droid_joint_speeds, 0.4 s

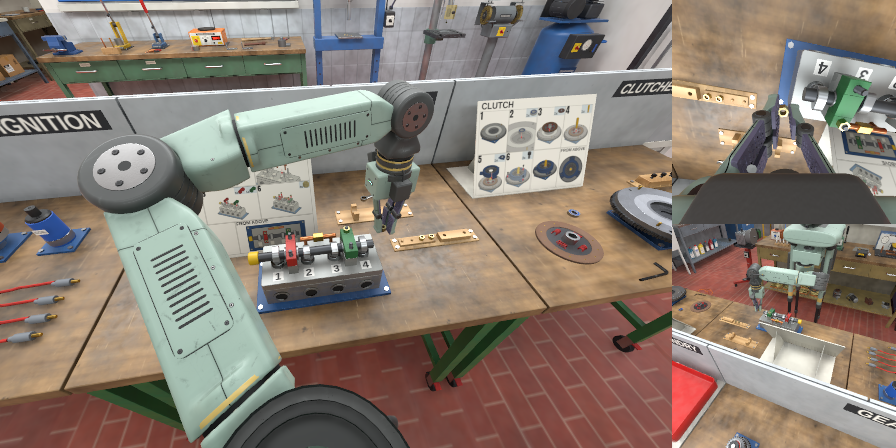R joints -34 110 78 111 67 93 -88, 622 -187 151, 1 -1 -100, -16 99 -1, 11. Torso joints 611. Base. Head -10 44. Camera 237 -14 544, 71 -12 -69, -17 -98 0

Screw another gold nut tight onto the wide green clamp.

[-0.44, 0.07, -0.31, 0.26, -0.21, 0.09, -1.95, 1.00, -0.001, 0.000, 0.000, 0.000, 0.00, 0.00]
